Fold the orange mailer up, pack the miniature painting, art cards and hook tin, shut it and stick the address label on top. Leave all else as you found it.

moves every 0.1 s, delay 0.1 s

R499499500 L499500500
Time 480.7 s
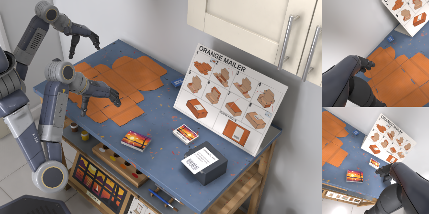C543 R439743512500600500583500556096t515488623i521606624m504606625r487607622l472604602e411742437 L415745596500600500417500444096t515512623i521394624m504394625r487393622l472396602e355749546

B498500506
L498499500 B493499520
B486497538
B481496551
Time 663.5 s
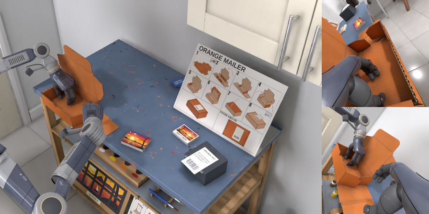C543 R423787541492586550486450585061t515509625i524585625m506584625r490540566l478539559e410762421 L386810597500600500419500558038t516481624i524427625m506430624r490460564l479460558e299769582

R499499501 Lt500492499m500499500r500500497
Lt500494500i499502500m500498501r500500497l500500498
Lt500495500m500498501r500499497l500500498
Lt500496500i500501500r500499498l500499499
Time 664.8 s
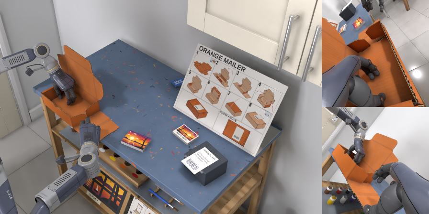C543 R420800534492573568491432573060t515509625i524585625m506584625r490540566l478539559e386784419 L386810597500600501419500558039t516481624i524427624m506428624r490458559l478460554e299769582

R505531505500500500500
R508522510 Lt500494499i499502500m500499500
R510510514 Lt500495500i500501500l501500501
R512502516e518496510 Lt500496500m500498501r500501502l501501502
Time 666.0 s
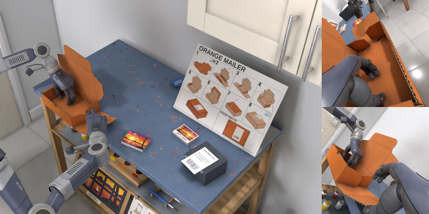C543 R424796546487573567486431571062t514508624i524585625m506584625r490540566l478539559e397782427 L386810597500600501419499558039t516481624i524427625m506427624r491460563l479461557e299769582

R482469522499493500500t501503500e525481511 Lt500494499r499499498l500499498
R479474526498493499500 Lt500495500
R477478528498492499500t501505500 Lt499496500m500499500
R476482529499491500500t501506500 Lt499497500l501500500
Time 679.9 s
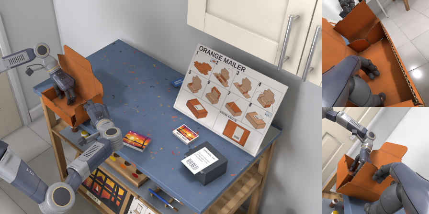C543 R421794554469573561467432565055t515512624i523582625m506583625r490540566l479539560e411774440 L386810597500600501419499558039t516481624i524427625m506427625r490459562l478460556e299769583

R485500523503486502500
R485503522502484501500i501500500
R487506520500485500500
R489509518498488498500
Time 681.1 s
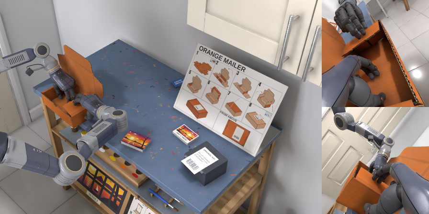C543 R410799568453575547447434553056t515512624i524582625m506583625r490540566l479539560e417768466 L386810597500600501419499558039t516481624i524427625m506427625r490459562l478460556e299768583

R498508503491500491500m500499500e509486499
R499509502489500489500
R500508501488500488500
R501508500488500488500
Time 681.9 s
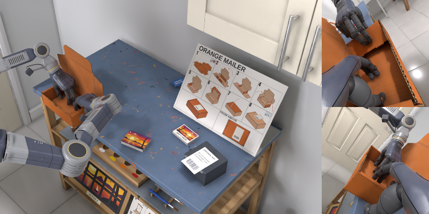C543 R411804567476594525434466567057t515512624i523584626m506583625r490540566l479539560e423757467 L386810597500600501419500558039t516481624i524427625m506427625r490459562l478460556e299769583

hold
R500502500499500499500t500504500i500501500m500499500
R499502502495500495500t500507500i500500499
R497502503490500490500t500507500i500496500m500496500r500500499l500500499e507477513
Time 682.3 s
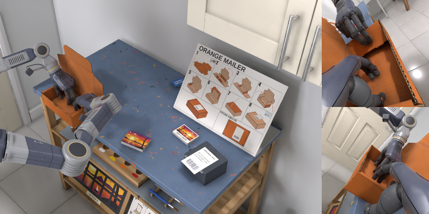C543 R411804567477595523434467567055t515513624i524584626m506583625r490540566l479539560e423756467 L386810597500600501419500558039t516481624i524427625m506427625r490459562l478460556e299769583

R496502504487499487500r500500498l500500498
R496502504486500487500t500504500i500495500m500494500r500500497
R497501504487500487500t500504500i500495500m500495500l500500498
R497501503487500487500t500505500m500495500
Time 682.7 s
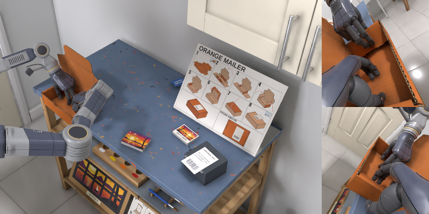C543 R410804568495600505430493571045t515520624i524580625m506579625r490540564l479539558e425746473 L386810597500600501419500558039t516481624i524427625m506427625r490459562l478460556e299769583

R497500503487500487500t500504499i500496500m500495500
R497500503487500487500t500504499i500496500m500495500e494475527
R498500503487500488500t500504499i500496499
R498500502487500488500t500502500r500500499
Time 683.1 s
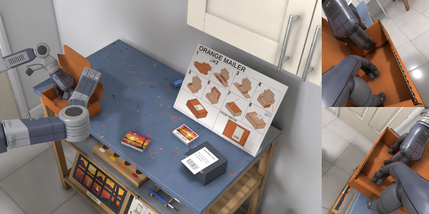C543 R409804568515598485431521569035t516525624i524575625m506575625r490540563l478539557e424735484 L386810597500600500419500558039t516481624i524427625m506427625r490459562l478460556e299769583

R498501502488500487500i500498500e487482529
R498501502489500488500
R499500502493500493500 Lr499500499
R500500501497500497500r500501499l500501499 Lt499497500
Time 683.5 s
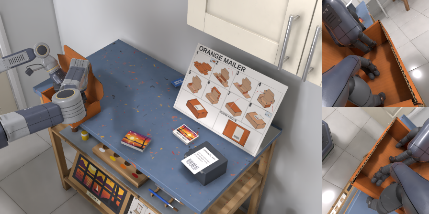C543 R409804568531590469437544564032t516526624i524573625m506574625r490540562l478539557e419727495 L386810597500600500419500558039t516481624i524427625m506427625r490459562l478460556e299769583

Rr500501498l500501498
Lt499496500l501500499
hold
R501501500
R501501499r500500501l501500501
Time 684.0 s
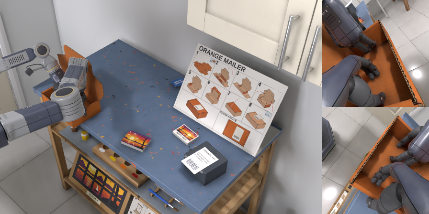C543 R409803569532589468437546563033t516526624i524573625m507574625r490541561l478540555e417726497 L386810597500600500419500558039t516480624i524426625m506427625r490460561l479460556e299769583

R502501499499500500500
R502501499499500499500
R501501499499500499500m500497499r500500501l500499501
R501501499
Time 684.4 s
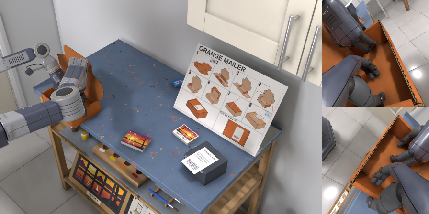C543 R409803568533589467438546563033t516526624i524573625m507575625r490541562l479540556e417726497 L386810597500600500419500558039t516480624i524426625m506427625r490460561l479460556e299769583

hold
R502501499499500499500
hold
R501501499499500499500
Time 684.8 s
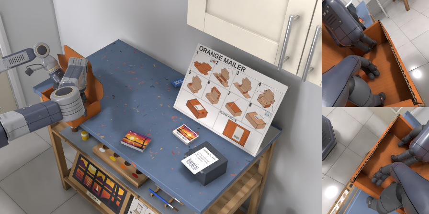C543 R410803568534588467438547562033t516526624i524573625m507575625r490541562l479539556e417726497 L386810597500600500419500558039t516480624i524426625m506427625r490460561l479460556e299769583

R502501499498500499500
R502501499498500498500
Lt499497500l500500501
R502501498499500499500 Lr500500501
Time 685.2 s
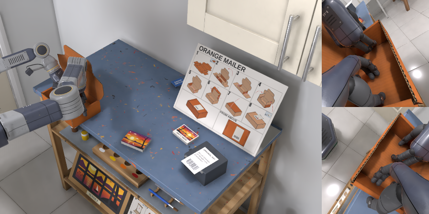C543 R410803568535587465439550562033t516526624i524574625m507575625r490541562l479539556e417726498 L386810597500600500419500558038t516480624i524426625m506427625r490460561l479460556e299769583

R503501498498500499500
R503501498498500498500
hold
hold
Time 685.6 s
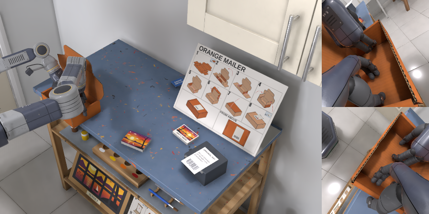C543 R410803568537586464440551561034t516526624i524574625m507576625r490541562l479539556e416726499 L386810597500600500419500558038t516480624i524426625m506427625r490460562l478460557e299769583

hold
hold
hold
hold
hold
hold
hold
Lt499498500
hold
hold
Lt499497500
hold
hold
hold
Lr500499499l501500499
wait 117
R501501500
R499501502
R498501503
R497500504
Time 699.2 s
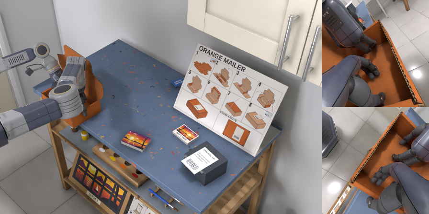C543 R410803568537586464440552561033t516526624i524574625m507575625r490541562l479539556e416726499 L386810597500600500419500558039t516480624i524426625m506427625r490459562l479460556e299769583

R497500503t500504499i500496499m500495499
R497500503t500507499
Rt500508498i500496499r500500499
Rt500510498i500497500m499496500l500501499
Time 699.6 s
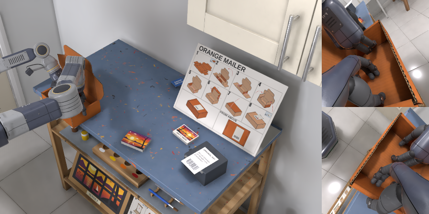C543 R409803569537585463440552561031t516525624i524570625m507572624r490541562l479539556e415726500 L386810597500600500419500558039t516481624i524426625m506428625r490459562l479460556e299769583

R500500501t500512498i499497500m499496500
R500500500t501512497m500495499
R501501499t501513497i499497500r500500499l501500499
R502501499t501513496i500496499m500493498 Lr500500501
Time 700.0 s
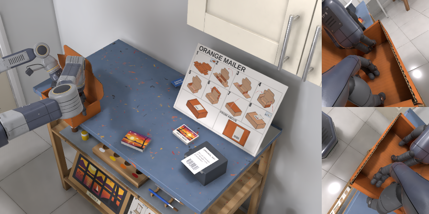C543 R409803568537586464440551561028t515527624i523569625m506571625r490541561l478540556e416726500 L386810597500600501419500558038t516481624i524427625m506428625r490459562l479460556e299769583

R502502498t501514496i500495499r499501498 Ll500500501
R503502498t501514496i500494499m499492498l500500499
R504502497t501515496i499493499m499491498
R504502496
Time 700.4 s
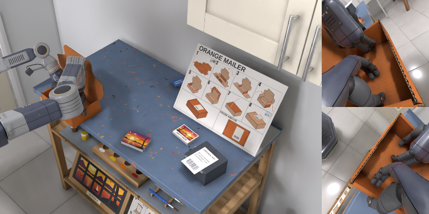C543 R409803568536586465439551561027t516528623i523569625m506571625r490542560l479540555e416726499 L386810597500600500419500558038t516480624i524426625m506427625r490459562l479460556e299769583

Rt501516495i499492498m500490497r500500499l500500499
hold
Rt502517495i500491497m500489496l500501499
Rt502518494i499489497m500487496r500501499
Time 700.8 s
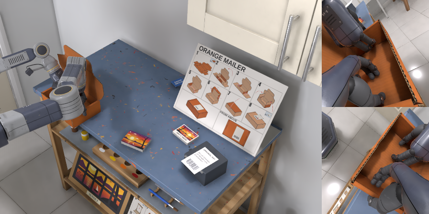C543 R410803568536586465439550561024t515531623i523569625m506571625r490542559l478540553e417726498 L386810597500600500419500558038t516480624i524426625m506427625r490459562l478460557e299769583

hold
Rt502519493i499489497m499487496r500501499l501500499
Rt502520493i499489497r500500499
Rt502520493m499488496
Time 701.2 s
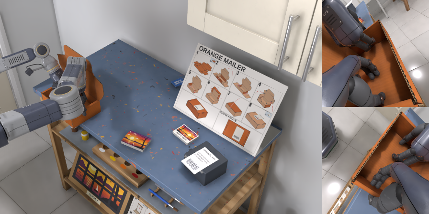C543 R410803567536586464440551561017t516534622i523565624m507567624r490542558l478541553e417726498 L386810597500600500419500558038t516480624i524426625m506427625r490459562l478460557e299769583

Rt502521493i499490497m500488496r500500499
Rt502521492i499490497r500501499l500501499
Rt502521492i499490497m500490497
Rr500501499
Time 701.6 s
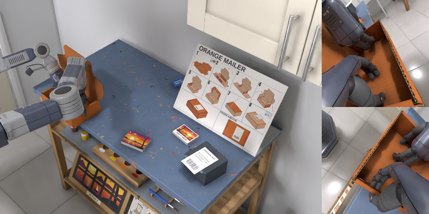C543 R411803567537586464440551561009t516537622i523560623m506562623r490543557l478542551e417726498 L386810597500600500419500558038t516481624i524426625m506428625r490459562l478460557e299769583

R499502501t502522491i499490497m499489496
R499504501e498500503
R500505501e497498505
R500506501e498502503
R500508501e498503503
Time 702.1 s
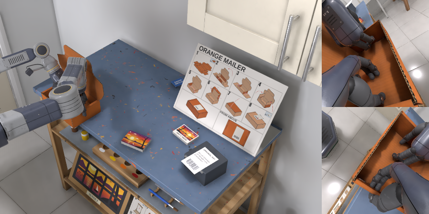C543 R410803567536586464440551561009t516536622i523559623m506561623r490543556l478542551e416725499 L386810597500600501419500558038t516481624i524426625m506428625r490459562l478460557e299768583

R500509501e498504504
R500510500i499492497m500492497
R501511500t503525490m500491497
R501511500
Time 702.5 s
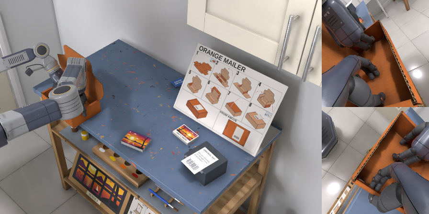C543 R410804567536586465440551562009t515535623i523558623m506560623r490543556l478542551e416726499 L386810597500600501419500558038t515480624i524426625m506427625r490459562l478460557e299768583

hold
hold
R501511499503499504500t502521492i499495499m499493498
R502511498507499509500t502518494i499497500m499495499
R502510498509500511500t501516495i499499500m500497499
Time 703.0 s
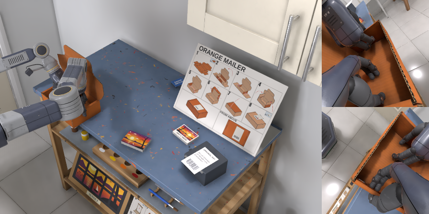C543 R410804567534588467438547563008t516535623i523557623m506559622r490543556l478542551e418727497 L386810597500600501419500558038t515480624i524426625m506427625r490459562l478460557e299768583

R503507498510500511500t501514496m500499500
R502505498510500511500t501511496e510513478
R502504499510500511500t501511497i500497499m500497500
R502503499510500511500t501510497
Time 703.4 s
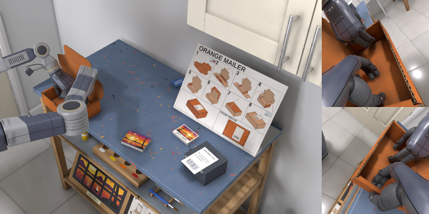C543 R411806567518597482432526568006t516537622i522558623m506558622r490543556l478542551e423733487 L386810597500600500419500558038t516480624i524426625m506428625r490459562l478460557e299769583

R501503499511500511500
R501504499511500511500t500509497
R501504499510500510500
R501507499506500507500i500498500
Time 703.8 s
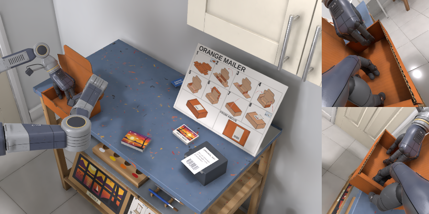C543 R411806567502600498429503571006t516537623i523557623m506557623r490544556l478542551e425741477 L386810597500600500419500558038t516480624i524426625m506428625r490459562l478460557e299769583

R501510500m500499500
R501512500i500499500
R501514500t501511497
Lt500498500
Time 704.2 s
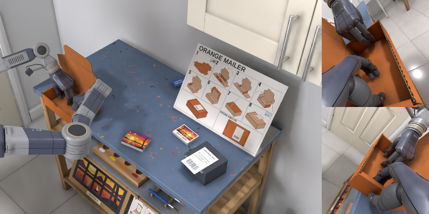C543 R411806567497600504429495570006t516536623i523557623m506557623r490544556l478542551e425745475 L386810597500600501419500558038t515480624i524426625m506427625r490459562l478460557e299768583

R501514499
hold
hold
Lt500497500
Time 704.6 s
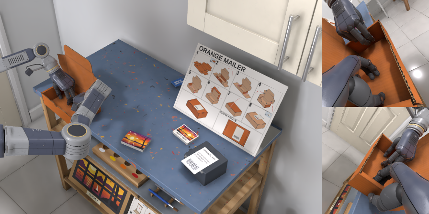C543 R410806567498600505429495570006t516535623i523556623m506557623r490544556l478542551e425745474 L386810597500600501419500558038t515480624i524426625m506428625r490459562l478460557e299769583

hold
hold
R502515499 Lr500500499l500500499
R502516499
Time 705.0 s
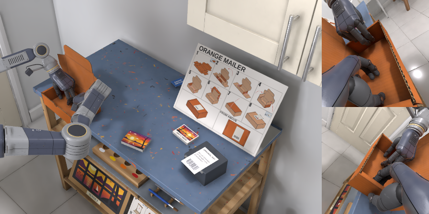C543 R410806567498600505429495570006t516535623i523556623m506556623r490544556l478542551e425745474 L386810597500600501419500558038t515480624i524426625m506427625r490459562l478460557e299769583

R502518499
R502519499e498506500
R502519498
hold
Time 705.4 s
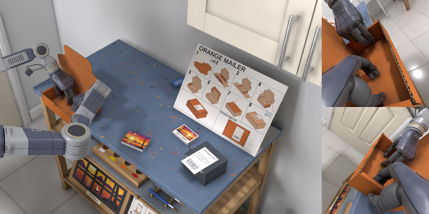C543 R410807568498600506429495570007t516534624i523556623m506556623r490544555l478542551e425745475 L386810597500600501419500558038t515480624i523426625m506427625r490459562l478460556e299769583

hold
hold
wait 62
R502514499t501515495i500499500m500498499 L497498500
R501509499t501519493i499498499m500497498 L496480500
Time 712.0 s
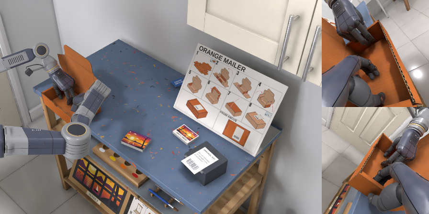C543 R410807568499600506428495570007t516534624i523556623m506556623r490544555l478542551e425745475 L386810597500600501419500558038t515480624i523426625m506427625r490459562l478460556e299769583

R501504500i499497499 L498462500500499500500
R499500500t501520493i499496499m499496499 L496455498t500503500i500499500m500498500r500501505l501501503
R498499499t501518493i500494498m499495498 L488457500500502499500
R500499499t501517494m499494498 L480464505500505499500r500501503e492485511
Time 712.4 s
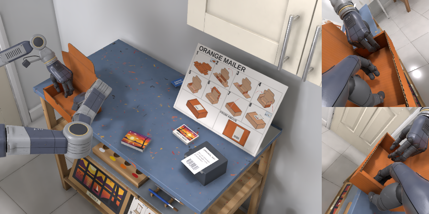C543 R411806568498600504429496570005t516537623i522558624m506557623r490544555l478542551e425744474 L385797597499600501418499557036t515478624i523427625m506427625r490459563l478460556e298766585

R505500504500501501500t501517494i499492497m500493497 L476477516500508500500r500500501l500500502
R510500511 L476489526499511500500l500500501
R512501514500501501500 L482495528499510500500
R513501514500502501500 L491497525500508500500
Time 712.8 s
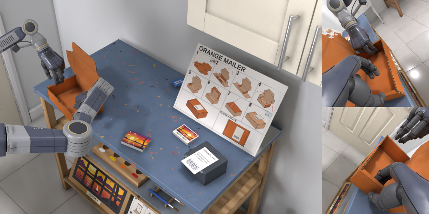C543 R413806570497600504429495571004t517538624i523558624m506556623r490544556l478542551e424744477 L376786604500600500425500567040t515480624i523426625m506426625r490460566l479461560e295759590

R513500513 L502499519500505500500
R513500512500501500500e493496521 L511500516
R513500513 L515500514
R511501512500501500500 L513500512501501500500
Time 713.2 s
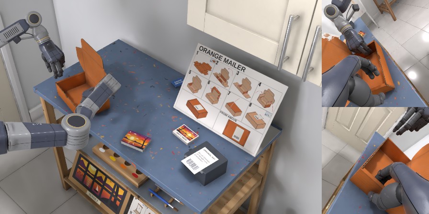C543 R419806576496600504431495572004t517538624i523558624m506556623r490544556l478542551e422744485 L376785613500600500431501572040t515480624i523426625m506426625r490460566l479461560e301751591

R506501506 L507500507
R501500501
hold
hold
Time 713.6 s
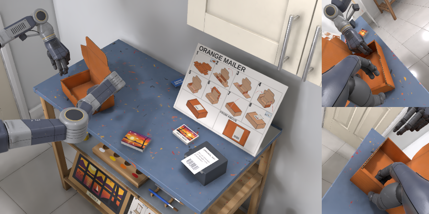C543 R423806580497600504431495573004t517538624i523558624m506556623r490544556l478542551e420744490 L380785617500600500432500573040t515480624i523426625m506425625r490460566l479461560e307745590

hold
hold
R499500498t499517493i499491497 L498500498
L497499497
L498499497
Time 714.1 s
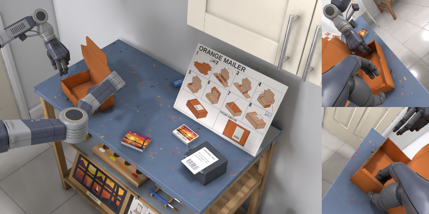C543 R423806580497600504432495573004t517538624i523558624m506556623r490544556l478542551e420744490 L380785617500600500432500573040t515480624i523426625m506425625r490460566l479461560e306746591

R498499498
hold
hold
Rt499511496i499494498m500496498 L488499492500498499500
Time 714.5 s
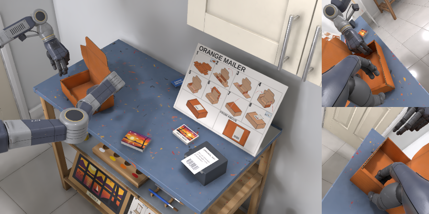C543 R422806580497600504432495573004t517538624i523558624m506556623r490544556l478542551e420744489 L379785617500600500432500573040t515480624i523426625m506425625r490460566l479461560e306746591

Rt500503499i500499499m500499499 L478498485501496498500
Rt500499500i500501500m500501500 L470498481502494498500e458532502
R499500499t500498500i500503500m500502500 L465497477502493497500
Rt500497500i500503500m500504500 L461497473502493496500
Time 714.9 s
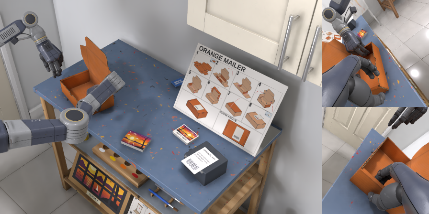C543 R422806580497600504432495573007t517536624i523559624m506557623r490544556l478542551e420744489 L371784612502600503427500569040t515480624i523426625m506425625r490460566l479461560e293757592

Rt500494500i500505500m500506500r500500501l500500501 L458496470502492496500
R499496499t499485500i500514501m500515501r500498503l500498503 L456496469502492497500
R499487499t499481501i500517501m500518502r500496505l501497504 L455497469503492497500
R500478499t499485500r500499504l500499504 L454497469503491496500e464529471
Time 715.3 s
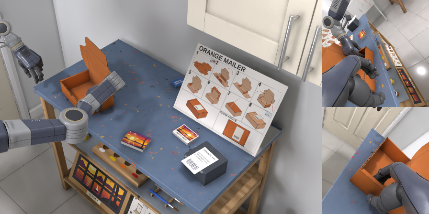C543 R422806580496600504432495573021t517529624i523566625m506565624r490543557l478542552e420743489 L353783600508599507420502560040t515480624i523426625m506425625r490460566l479461560e273773585

R499473498t499492500r500500502l500500502 L454497469502491496500e467527468
R496470496m500503500r500500502l500500502 L454497469502491497500e465521467
R491466489r500500502 L455497469503492497500e459513467
R487467478500501500500r500500502l501500502 L458497471502493497500e458507467
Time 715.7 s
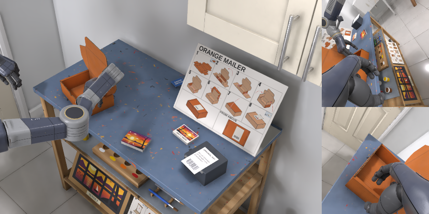C543 R422795579496600504431495573049t515515624i523579625m506579625r490541561l478540556e422738487 L333781587513598514412505548040t515480624i523426625m506425625r490460566l479461560e257785570

R487478464500503499500r500500502 L466497476501494497500e468505470
R488490454499503500500r500500502l500500502 L476498482501495498500e479503476
R488495450499503500500r500500502e509494449 L488499491
R488496451499503500500e505492450 L497500498
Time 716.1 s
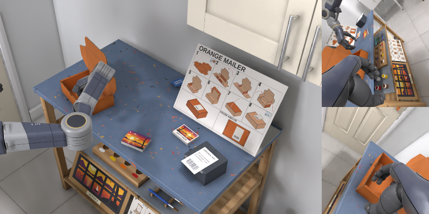C543 R416785565498600503434496575050t515514624i523579625m506579625r490541564l479540558e428732469 L319780577517597519408508539040t515480624i523426625m506425625r490460566l479461560e243788556

R488496451499504500500r500499501l501499501e501492451
R487495451498504500500r500499501e497494451
R487495450498503500500e494493453
R488495451499503500500e490493453
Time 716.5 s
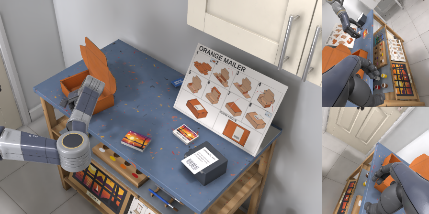C543 R411783543499600502439498579050t515514624i523579625m506579625r490540566l479539560e428729446 L318780576516597518408508539040t515480624i523426625m506425625r490460566l479461560e242788556

R488495452499503499500e486494454
R488496456499503499500e484494459
R491497464499502500500e485496467
R493497474499501500500 Le500499501
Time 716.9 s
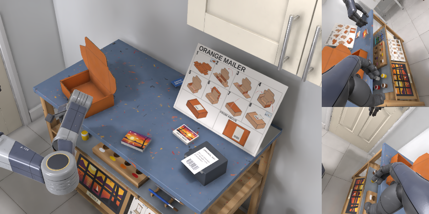C543 R406781522500600501443499582050t515514624i523579625m506579625r490540566l479539560e422726425 L318780576516597518408508539040t515480624i523426625m506425625r490460566l479461560e242788556

R496499487499501500500
hold
hold
hold
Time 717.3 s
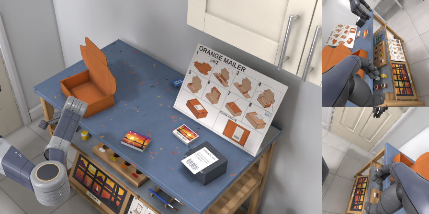C543 R404780515500600500444500583050t515514624i523579625m506579625r490540566l479539560e419725419 L318780576516597518408508539040t515480624i523426625m506425625r490460566l479461560e242788556

B502499500
B509494498
B521485496
B533477494
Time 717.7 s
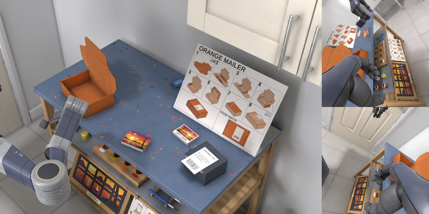C543 R405780516501600500444500583050t515514624i523579625m506579625r490540566l479539560e420725419 L319780576516597519408508539040t515480624i523426625m506425625r490460566l479461560e244788557

B541472493
B544470492
B541471493
B534476494
